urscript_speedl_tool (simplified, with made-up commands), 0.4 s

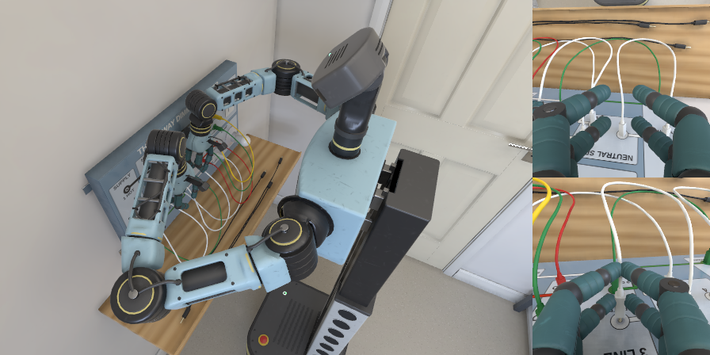R -182 741 725, -12 99 -9, -42 -14 -90, 0, tips 19 -5 131, 19 5 132, -19 10 131, -19 -13 131. L -192 691 553, 0 99 15, -45 14 -88, 20, tips 18 19 131, 19 -18 131, -19 -18 131, -19 19 131. Base. Camera 1016, 3 74 68, 100 -5 0

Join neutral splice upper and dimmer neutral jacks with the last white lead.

right: speedl(in_tool([-0.022, -0.001, 0.003, 0.00, 0.00, 0.00]), a=5)
right: rq_move(254)
right: set_thumb([0.000, 0.032, -0.026])
right: set_index([0.000, -0.042, -0.046])
right: set_middle([0.000, -0.041, -0.042])
right: set_ring([0.000, 0.045, -0.039])
left: speedl(in_tool([0.000, 0.000, 0.000, 0.00, 0.00, 0.00]), a=5)
left: rq_move(209)
left: set_thumb([0.000, 0.000, 0.000])
left: set_index([0.000, 0.000, 0.000])
left: set_middle([0.000, 0.000, 0.000])
left: set_ring([0.000, 0.000, 0.000])
set_base([0.000, 0.000, 0.000])
